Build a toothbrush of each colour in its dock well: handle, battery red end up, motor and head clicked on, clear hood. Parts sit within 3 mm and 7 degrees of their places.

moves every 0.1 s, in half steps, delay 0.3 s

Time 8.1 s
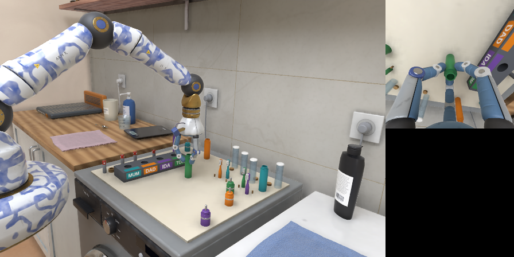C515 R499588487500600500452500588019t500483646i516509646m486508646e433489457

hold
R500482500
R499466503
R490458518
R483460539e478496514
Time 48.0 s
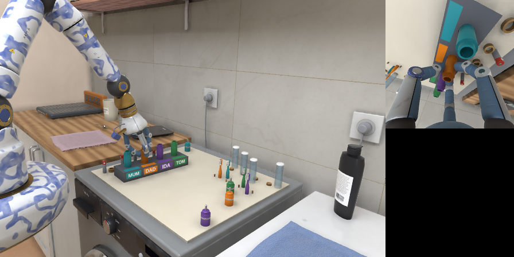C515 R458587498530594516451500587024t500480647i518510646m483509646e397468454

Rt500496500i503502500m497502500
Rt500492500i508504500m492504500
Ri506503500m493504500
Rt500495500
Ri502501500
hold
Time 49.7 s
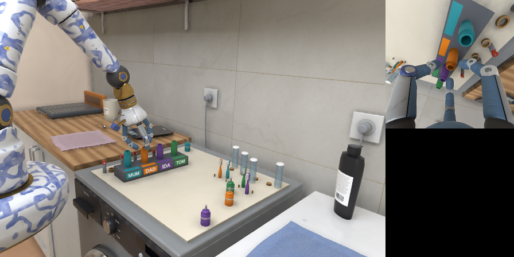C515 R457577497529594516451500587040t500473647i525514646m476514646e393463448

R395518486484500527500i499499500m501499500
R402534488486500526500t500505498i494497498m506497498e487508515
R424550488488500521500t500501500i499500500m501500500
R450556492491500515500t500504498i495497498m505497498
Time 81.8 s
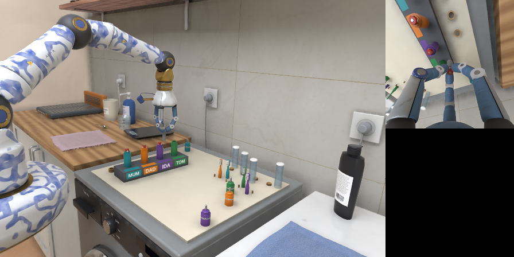C515 R478569520500600500519500598008t500489646i511506646m489506647e416490469

R512518497
R500514500
R500506500
hold
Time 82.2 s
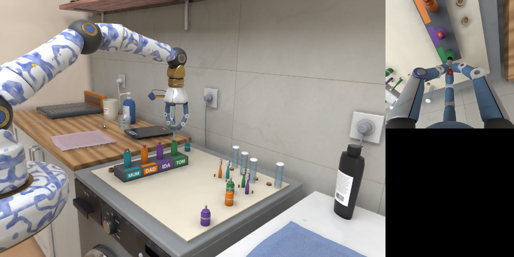C515 R485569518500600500519500598008t500489646i511506646m489506647e421493469

hold
hold
R496502500504500498500
R493506499506500499500t500507497m512495494
R495508498
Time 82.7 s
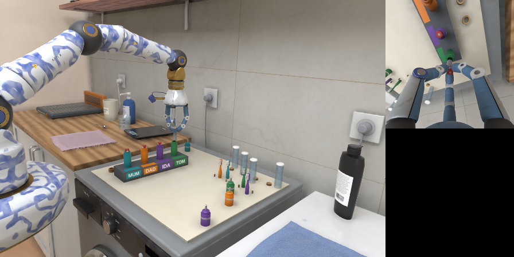C515 R485570518500600500519500598008t500489646i511506646m489506647e421493469

R499510498502500499500
R499512498
R497512499
R500510500
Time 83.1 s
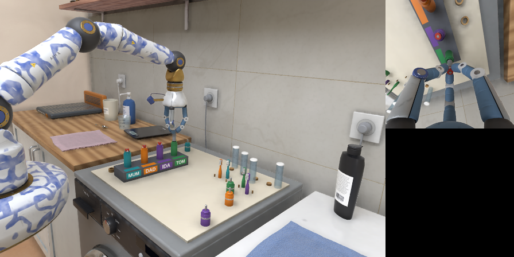C515 R484572518501600503519497598008t500489646i511506647m489506647e420491468

R500512500
R500512500
R500512500
R500510500
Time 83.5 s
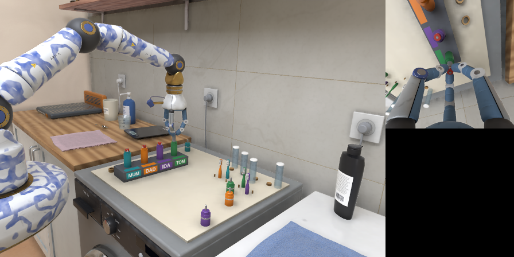C515 R484574518501600503519497598008t500489646i511506647m489506647e420492469

R500510500
R499510498
R500512500
R500512500
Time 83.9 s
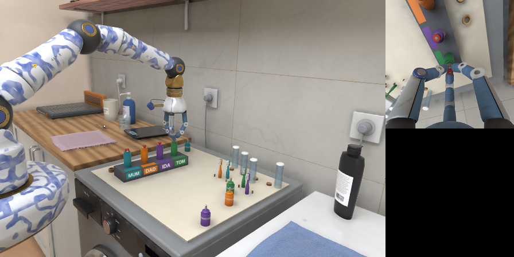C515 R484577518501600503519497598008t500489646i511506647m489506647e420493469

R500512500
R500512500
R500510500
R500500500
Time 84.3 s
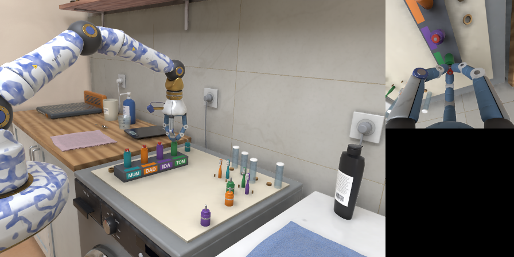C515 R484579518501600503519497598008t500489646i511506647m489506647e420493470

hold
hold
hold
hold
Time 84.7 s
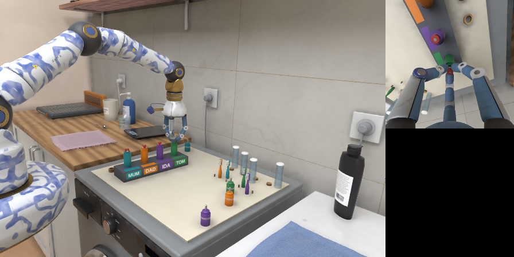C515 R484580518501600503519497598008t500489646i511506647m489506646e420494470

hold
Rt500507497i489496494m511495494
Rt500503499i495498498m505498498
Rt500499500i501500500m499500500
Ri501500500m499501500
Rt500498500i501501500m499501500
Rt500498500i501501500m498501500
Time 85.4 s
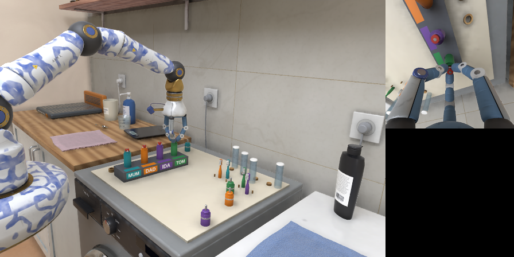C515 R484580518501600503519497598010t500488647i512506647m489506647e420494470

Rt500496500i503502500m497502500
Rt500493500i506504500m493504500
Rt500493500
Rm496503500
